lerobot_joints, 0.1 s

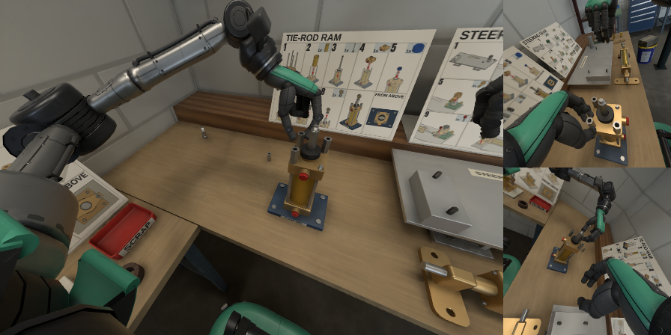R joints 110 66 -69 108 119 -83 -22, 441 -182 1121, 1 0 -100, 34 94 0, 26, tips 14 26 124, 24 67 125, 6 67 125, -10 40 66, -21 39 59. L joints 100 52 -74 102 115 -71 -1, 470 79 1045, -29 -17 -94, -52 85 0, 16, tips 16 -32 124, 24 -63 125, 7 -62 125, -9 -40 62, -21 -39 56. Torso joints 206. Base. Head 24 36. Camera 153 37 1256, 63 33 -71, 40 -91 -7
{"right_j1.pos": 110.3, "right_j2.pos": 65.8, "right_j3.pos": -68.9, "right_j4.pos": 107.9, "right_j5.pos": 118.6, "right_j6.pos": -82.6, "right_j7.pos": -21.5, "right_grip.pos": 27, "right_thumb_x.pos": 14.5, "right_thumb_y.pos": 26.5, "right_thumb_z.pos": 124.0, "right_index_x.pos": 23.7, "right_index_y.pos": 67.1, "right_index_z.pos": 125.2, "right_middle_x.pos": 6.2, "right_middle_y.pos": 67.5, "right_middle_z.pos": 124.9, "right_ring_x.pos": -9.9, "right_ring_y.pos": 40.2, "right_ring_z.pos": 65.9, "right_little_x.pos": -21.1, "right_little_y.pos": 38.7, "right_little_z.pos": 59.3, "left_j1.pos": 100.3, "left_j2.pos": 51.8, "left_j3.pos": -73.5, "left_j4.pos": 102.0, "left_j5.pos": 115.2, "left_j6.pos": -71.1, "left_j7.pos": -1.4, "left_grip.pos": 16, "left_thumb_x.pos": 16.3, "left_thumb_y.pos": -31.8, "left_thumb_z.pos": 123.7, "left_index_x.pos": 24.0, "left_index_y.pos": -62.7, "left_index_z.pos": 125.4, "left_middle_x.pos": 6.7, "left_middle_y.pos": -62.5, "left_middle_z.pos": 125.1, "left_ring_x.pos": -9.4, "left_ring_y.pos": -40.2, "left_ring_z.pos": 61.7, "left_little_x.pos": -21.5, "left_little_y.pos": -39.2, "left_little_z.pos": 55.7, "t1.pos": 205.5, "forward.pos": 0.0, "left.pos": 0.0, "turn_left.pos": 0.0, "pan.pos": 24.1, "tilt.pos": 36.1}

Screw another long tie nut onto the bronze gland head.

{"right_j1.pos": 110.2, "right_j2.pos": 65.8, "right_j3.pos": -68.9, "right_j4.pos": 107.9, "right_j5.pos": 118.6, "right_j6.pos": -82.5, "right_j7.pos": -21.6, "right_grip.pos": 27, "right_thumb_x.pos": 14.6, "right_thumb_y.pos": 26.4, "right_thumb_z.pos": 124.0, "right_index_x.pos": 23.6, "right_index_y.pos": 67.1, "right_index_z.pos": 125.2, "right_middle_x.pos": 6.2, "right_middle_y.pos": 67.5, "right_middle_z.pos": 124.9, "right_ring_x.pos": -10.3, "right_ring_y.pos": 39.5, "right_ring_z.pos": 65.4, "right_little_x.pos": -20.7, "right_little_y.pos": 38.6, "right_little_z.pos": 59.2, "left_j1.pos": 104.7, "left_j2.pos": 60.0, "left_j3.pos": -77.8, "left_j4.pos": 117.4, "left_j5.pos": 97.0, "left_j6.pos": -61.4, "left_j7.pos": 35.7, "left_grip.pos": 17, "left_thumb_x.pos": 15.3, "left_thumb_y.pos": -30.8, "left_thumb_z.pos": 124.7, "left_index_x.pos": 23.8, "left_index_y.pos": -62.6, "left_index_z.pos": 125.5, "left_middle_x.pos": 6.7, "left_middle_y.pos": -62.2, "left_middle_z.pos": 125.1, "left_ring_x.pos": -9.4, "left_ring_y.pos": -40.2, "left_ring_z.pos": 63.2, "left_little_x.pos": -21.4, "left_little_y.pos": -39.2, "left_little_z.pos": 58.1, "t1.pos": 206.4, "forward.pos": 0.0, "left.pos": 0.0, "turn_left.pos": 0.0, "pan.pos": 24.1, "tilt.pos": 36.0}
